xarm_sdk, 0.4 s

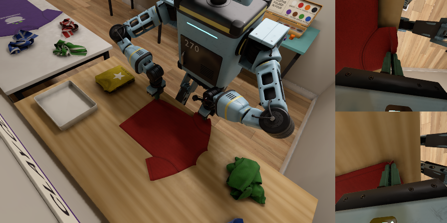R 273 -110 28, -15 0 -99, -99 -1 15, 4. L 178 192 33, -15 0 -99, -99 0 15, 4. Base. Camera 835 406 844, -50 -38 -78, -69 72 10
right.set_servo_cartesian([273.3, -109.6, 28.1, 171.5, 0.0, -89.5])
right.set_gripper_position(28)
left.set_servo_cartesian([178.4, 191.5, 33.0, 171.4, -0.2, -89.8])
left.set_gripper_position(33)
base.move(0.0, 0.0, 0.0)

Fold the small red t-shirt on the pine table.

right.set_servo_cartesian([279.2, -108.7, 36.2, 168.5, -0.2, -89.5])
right.set_gripper_position(0)
left.set_servo_cartesian([202.0, 190.9, 82.2, 168.4, -0.5, -89.7])
left.set_gripper_position(45)
base.move(0.0, 0.2, 0.0)
